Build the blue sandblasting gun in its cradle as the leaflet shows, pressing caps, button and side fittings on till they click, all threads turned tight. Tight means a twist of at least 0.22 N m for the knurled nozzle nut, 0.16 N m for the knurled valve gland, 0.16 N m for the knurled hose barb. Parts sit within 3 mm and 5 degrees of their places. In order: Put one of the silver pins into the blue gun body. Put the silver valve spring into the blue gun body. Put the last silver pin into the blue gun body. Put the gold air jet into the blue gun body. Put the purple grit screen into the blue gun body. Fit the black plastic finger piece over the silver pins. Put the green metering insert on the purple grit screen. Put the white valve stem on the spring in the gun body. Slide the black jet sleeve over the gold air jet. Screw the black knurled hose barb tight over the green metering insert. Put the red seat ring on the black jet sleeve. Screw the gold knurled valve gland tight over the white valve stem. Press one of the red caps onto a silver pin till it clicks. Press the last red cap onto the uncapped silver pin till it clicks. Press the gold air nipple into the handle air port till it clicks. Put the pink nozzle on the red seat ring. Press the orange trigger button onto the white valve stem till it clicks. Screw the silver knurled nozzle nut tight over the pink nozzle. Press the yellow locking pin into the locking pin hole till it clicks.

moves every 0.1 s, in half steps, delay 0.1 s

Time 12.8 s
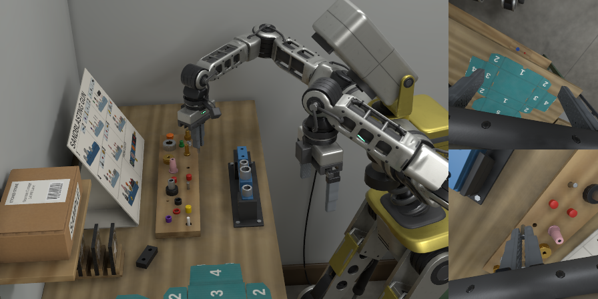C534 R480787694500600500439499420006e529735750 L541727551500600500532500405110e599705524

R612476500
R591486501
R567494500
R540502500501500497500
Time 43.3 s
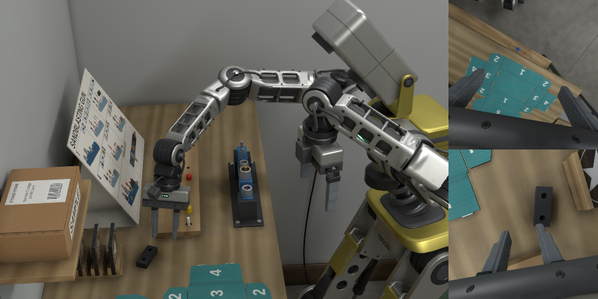C534 R451803605489594469402495519038e500738679 L541727551500600500532500405110e600705524

R452514469487532494500
R471508481493520497500
R486504490497508499500
R495502496498502501500
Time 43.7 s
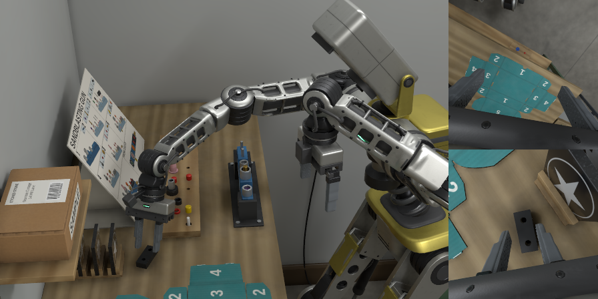C534 R444805600487593465406500535038e502744670 L541727551500600500532500405110e600705524

hold
hold
R498508501
R499518503
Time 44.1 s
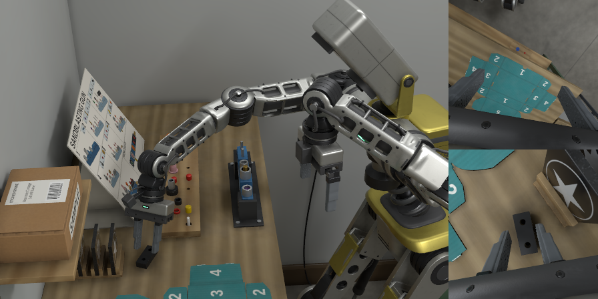C534 R443805600487593465406500535038e502744670 L541727551500600500532500405110e599705524

R499526503
R500526500
R500520500
R500512500
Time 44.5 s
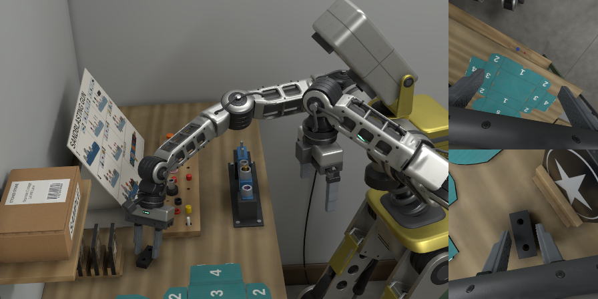C534 R443810601487593465406500535038e502747669 L541727551500600500532500405110e599705524

R500506500
R502502499500500500486
R500500500
hold
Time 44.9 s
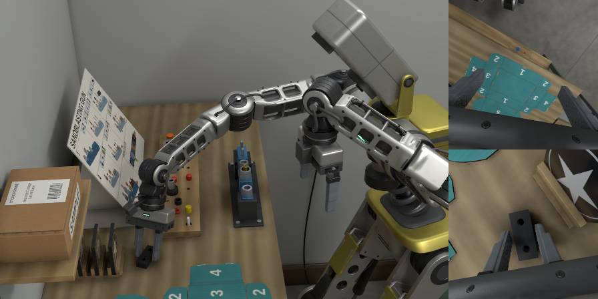C534 R444811601487593465406500535027e502748669 L541727551500600500532500405110e599705524

hold
hold
R500490500500500500496
R500474500
R501452502
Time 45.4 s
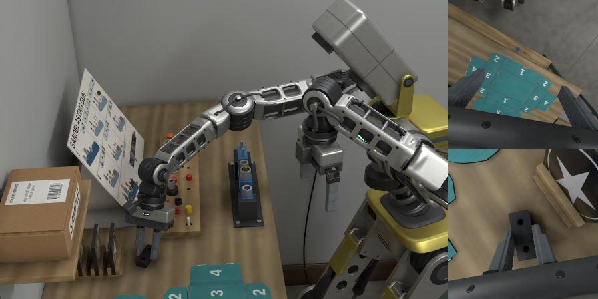C534 R443809601487593465406500535027e502746670 L541727551500600500532500405110e599705524

R506438506
R512434519500498500500
R521440537500494500500
R536454560502492499500
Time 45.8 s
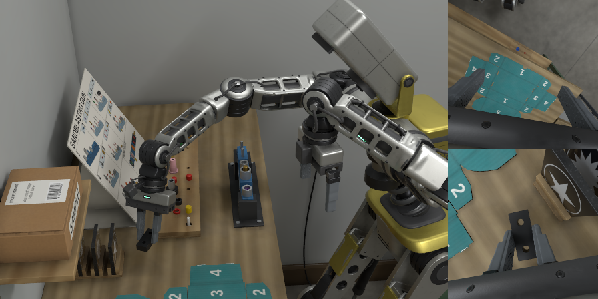C534 R446796605487593465406499533027e500737678 L541727551500600500532500405110e600705524

R550468582501490497500
R558478596501486497500e509464627
R564484601499486498500e518466621
R563488600502486499500e527480618
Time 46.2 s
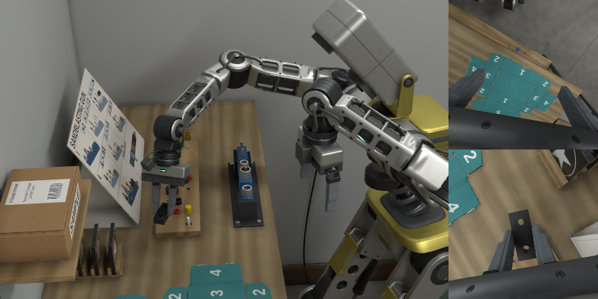C534 R457790624490593464403500525027e502729703 L541727551500600500532500405110e599705524

R561488596502486499500e533490607
R559488597502486499500
R563486602501486497500
R564486604501486497500
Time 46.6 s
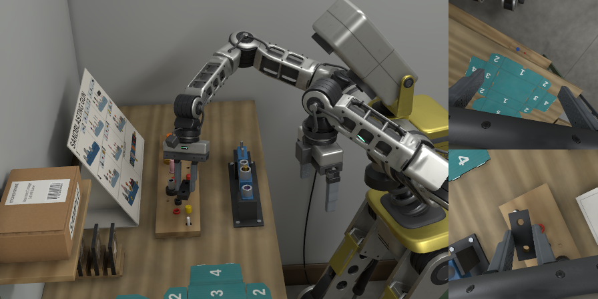C534 R469788642493593464401499517027e507727721 L541727551500600500532500405110e599705524

R564486604500486500500
R564486604500486500500
R567486605501486497500
R565486603501484497500
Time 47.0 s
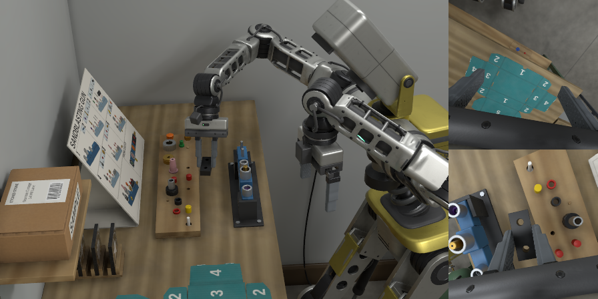C534 R484784666497593463400500506027e525734747 L541727551500600500532500405110e599705524

R562488601502486499500
R553490587502488499500
R542492570500490500500
R528494548499492498500
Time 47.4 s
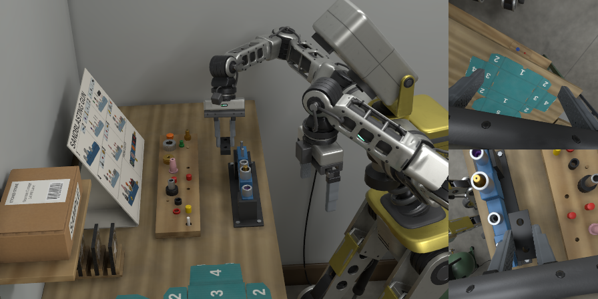C534 R496782684501593462400499497027e542743759 L541727551500600500532500405110e599705524

R517496530
R507498515502498499500
hold
hold
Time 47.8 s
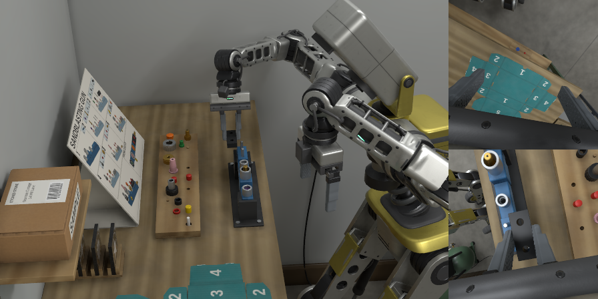C534 R498781689502593463400500495027e545745760 L541727551500600500532500405110e599705524

hold
R517502501500502500500
R534504502
R537508502500502500500
R527512502
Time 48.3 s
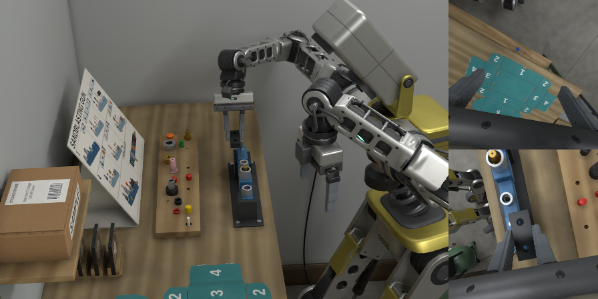C534 R502782689501593463400500496027e549748762 L541727551500600500532500405110e599705524

R514512500
R504512500499500498500
R502512499
R500510500
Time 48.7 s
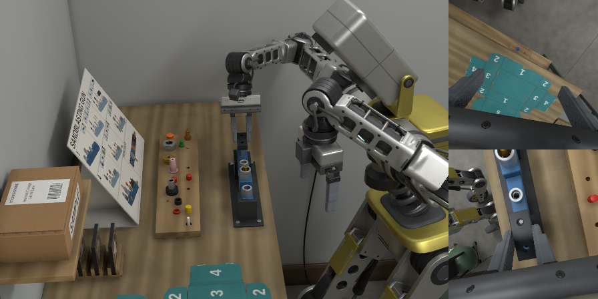C534 R505784689502593462400500496027e551749762 L541727551500600500532500405110e599705524

hold
hold
hold
R500510500
R500520500
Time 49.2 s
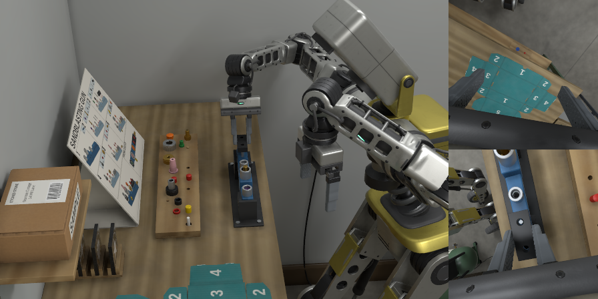C534 R505786689502593462400500496027e551749762 L541727551500600500532500405110e599705524

R500526500
R500524500
R500516500
R500508500500500500510
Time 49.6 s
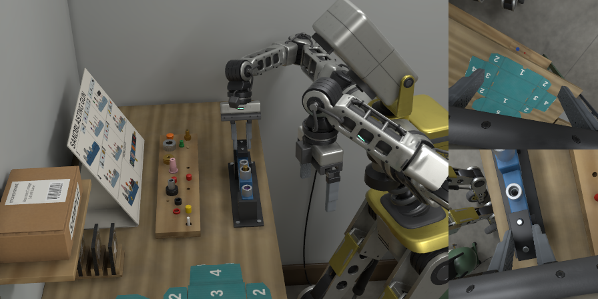C534 R505791689502593462400501496027e552749763 L541727551500600500532500405110e599705524

R500502500500500500507
hold
hold
R500498500
R500490500
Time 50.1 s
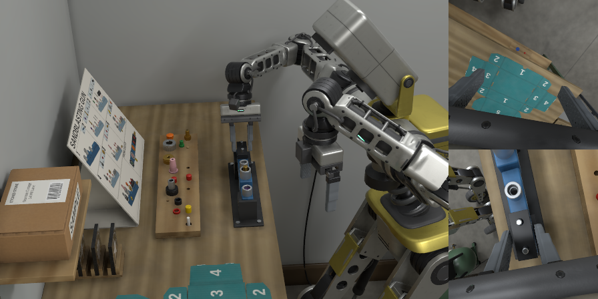C534 R505791689502593462400501496034e552749763 L541727551500600500532500405110e599705524

R500480500
R498460501
R495446503502502499500
R486446511505508497500
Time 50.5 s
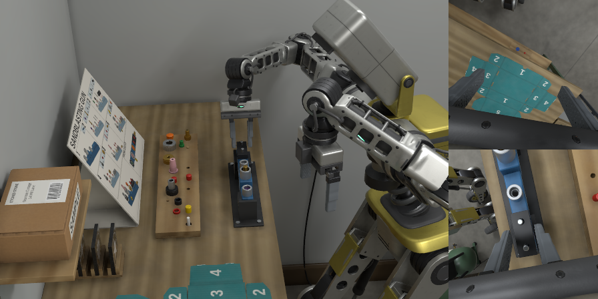C534 R505785689502593462400501497034e551748762 L541727551500600500532500405110e599705524

R474460519507516496485
R453488534511530491500
R434514549516540488500
R425534557520546487500
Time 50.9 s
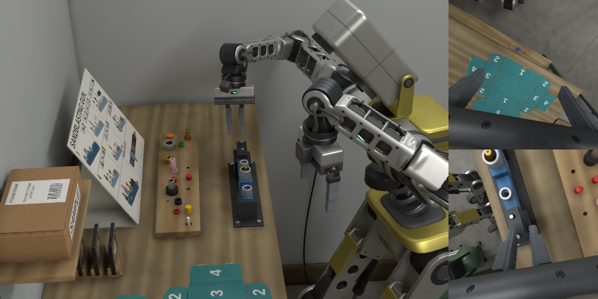C534 R497779695501595468401505513019e546745761 L541727551500600500532500405110e599705524

R422544559520548487500
R417550563521552489500e464480480
R413550565521554492500e462476477
R415548564521552496500
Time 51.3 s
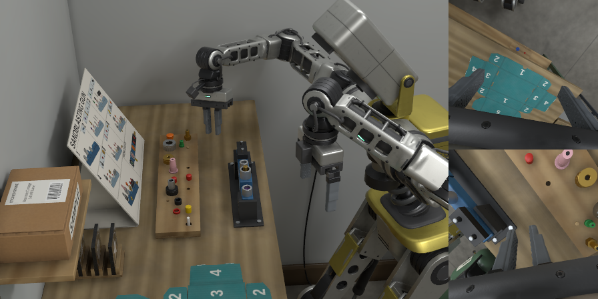C534 R480788707501598482413510548019e538741757 L541727551500600500532500405110e600705524

R420546560521550496500
R430542554519544497500
R439536546516538499500
R458524531510526501500
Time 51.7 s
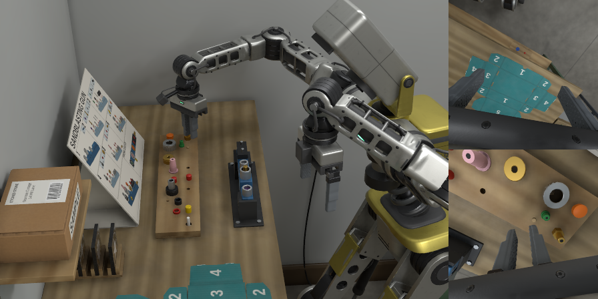C534 R464797719501600496435504576019e529738750 L541727551500600500532500405110e599705524

R476514518506514501500
R491506508504506502500
hold
hold
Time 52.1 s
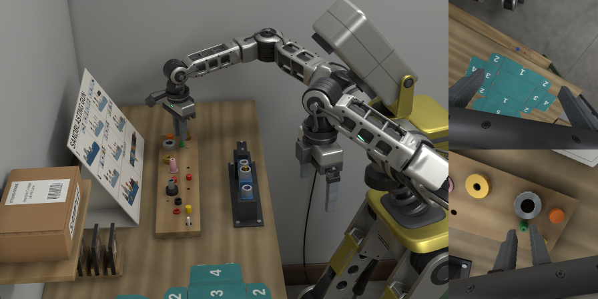C534 R460800723500600500443500582019e527738749 L541727551500600500532500405110e599705524

R500516500
R500532500
R500530500
R500516500
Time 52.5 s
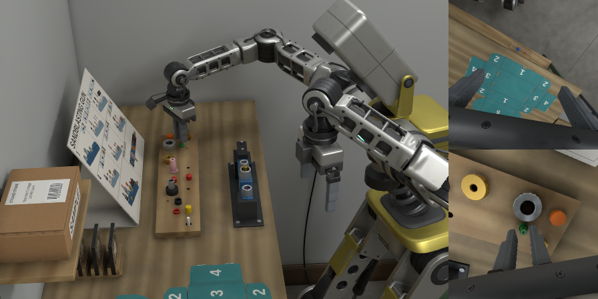C534 R460804723500600500443500582019e526739749 L541727551500600500532500405110e599705524

R502506499
R502502499500500500489
R500500500
hold
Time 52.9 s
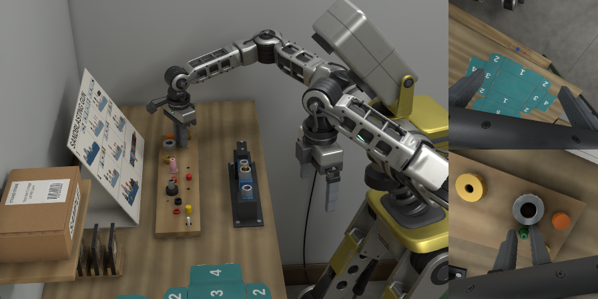C534 R460805723500600500443500582010e526739749 L541727551500600500532500405110e599705524

hold
R500498500
R500490500500500500497
R500476500
R502458496
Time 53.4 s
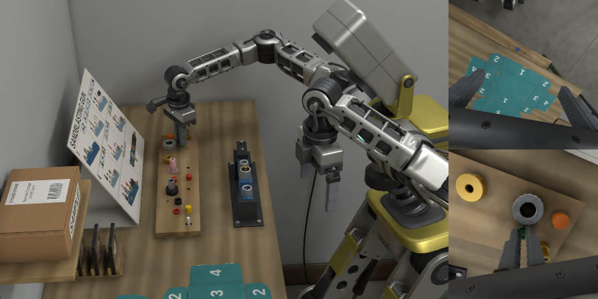C534 R460804723500600500443500582010e527739749 L541727551500600500532500405110e599705524

R507442488
R518438469
R531444447e506480501
R544460424
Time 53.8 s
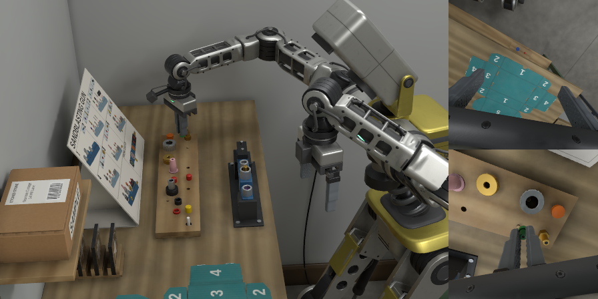C534 R463792718499600500443500582010e528736750 L541727551500600500532500405110e599705524

R554472406
R560482398
R563482391499500498500
R566482387e476472473
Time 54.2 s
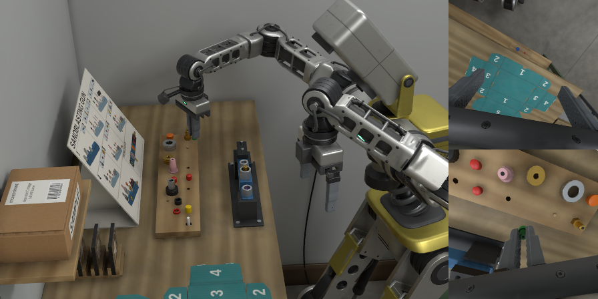C534 R474787698499600500443499582010e526733748 L541727551500600500532500405110e599705524

R569482385e469466463
R567482386e464466454
R565484390e460466445
R563484391e461458435
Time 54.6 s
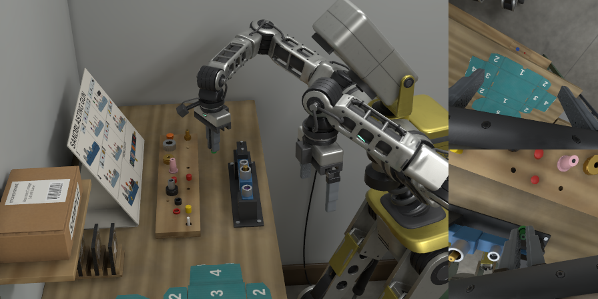C534 R489783675500600500443500582010e519726738 L541727551500600500532500405110e599705524

R563484394
R559488399
R554496406
R543506425
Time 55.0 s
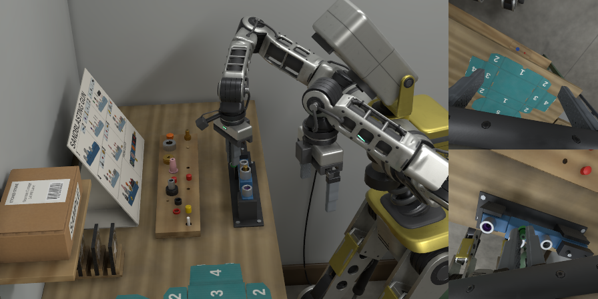C534 R502780653500600500443500582010e511718722 L541727551500600500532500405110e599705524

R531516447
R516520473
R505518490
hold
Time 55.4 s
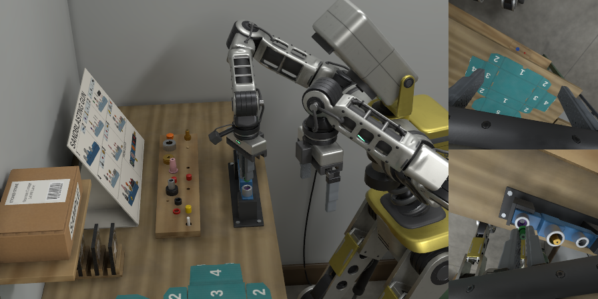C534 R508783643500600500443500582010e508718714 L541727551500600500532500405110e599705524

R500504500
hold
hold
R498506501
R498512501
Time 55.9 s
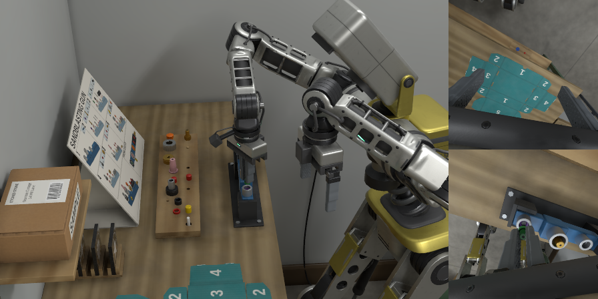C534 R507784643500600500443500582010e508718715 L541727551500600500532500405110e599705524

R500516500
R500516500
R500512500
R500510500
